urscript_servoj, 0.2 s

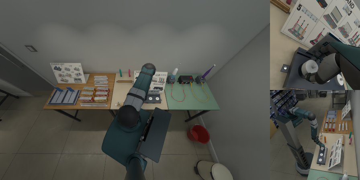R joints 86 84 107 -47 0, 107 -425 80, 0 1 -100, 8 -100 -1, 38, tips 16 19 124, 24 72 126, 7 72 125. Torso joints 980. Base. Head -64 57. Camera -30 109 1098, 24 -48 -84, -90 -44 0
servoj([1.4940, 1.4592, 1.8627, -0.8202, -0.0053])
rq_move(155)
set_thumb([0.016, 0.019, 0.124])
set_index([0.024, 0.072, 0.126])
set_middle([0.007, 0.072, 0.125])
set_torso([0.980])
set_base([0.000, 0.000, 0.0000])
set_head([-1.1136, 1.0016])

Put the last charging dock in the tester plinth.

servoj([1.4987, 1.4968, 1.8238, -0.8236, -0.0108])
rq_move(194)
set_thumb([0.016, 0.032, 0.122])
set_index([0.023, 0.064, 0.124])
set_middle([0.007, 0.065, 0.123])
